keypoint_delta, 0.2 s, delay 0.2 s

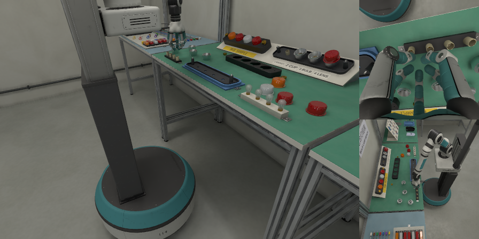R -31 284 1287, -1 100 -1, 61 1 79, 26, tips 0 -25 144, 18 -6 143, 11 16 143, -11 15 143, -18 -6 143. Base. Camera 1167, -3 53 85, 100 6 0

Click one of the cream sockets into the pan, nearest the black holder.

R463500561498501486504501515t500497503i509497504m505507504r495507504l491497504
